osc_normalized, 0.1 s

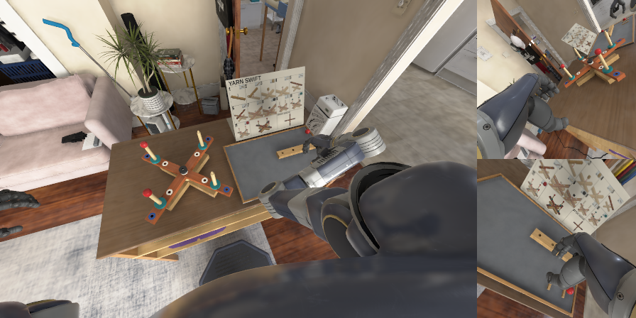R 369 -436 120, -1 0 -100, 100 3 -1, 38, tips 15 20 124, 24 73 125, 6 73 125, -10 40 66, -21 39 59. L 382 472 244, 26 -31 -91, -58 70 -41, 56, tips 15 -11 125, 21 -82 126, 4 -82 125, -13 -83 122, -27 -84 109. Base. Head -19 56. Camera 100 -21 670, 53 -18 -83, -32 -95 0

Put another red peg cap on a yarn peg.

[-0.001, -0.166, -0.041, 0.016, -0.003, -0.017, 0.21, 0.000, 0.000, 0.000, 0.000, 0.000, 0.000, 0.000, 0.000, 0.000, 0.000, 0.000, 0.000, 0.000, 0.000, 0.000, 0.000, 0.000, 0.000, 0.000, 0.000, 0.000, -0.17, 0.000, 0.000, 0.000, 0.000, 0.000, 0.000, 0.000, 0.000, 0.000, 0.000, 0.000, 0.000, 0.000, 0.000, 0.000, 0.000, 0.000, 0.000, 0.000, 0.000]
